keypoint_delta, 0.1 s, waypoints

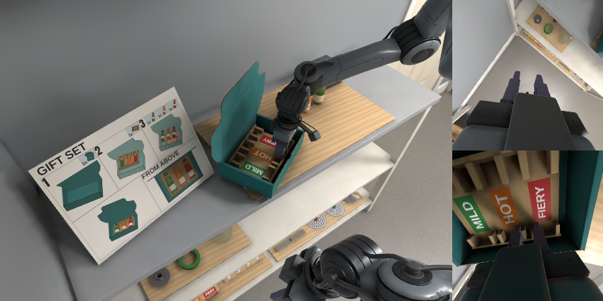R 170 789 707, -4 100 2, 49 0 87, 25. L 105 644 226, -33 93 18, 48 0 88, 32. Base. Camera 841, 0 74 67, 100 1 0

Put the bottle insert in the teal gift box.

R497508500520501519496501476 L500501499500499502501500502 B500501500
